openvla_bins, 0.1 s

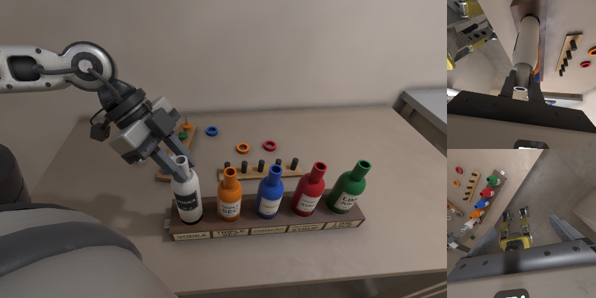R 323 -67 64, 0 71 71, 81 42 -42, 110. L -72 36 395, 54 72 45, 33 -67 67, 25. Base. Head 36 45. Camera 1300, 0 -71 -71

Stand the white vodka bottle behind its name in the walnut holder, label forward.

128 128 128 128 128 128 255 128 132 133 128 127 127 1 128 128 128 128 128
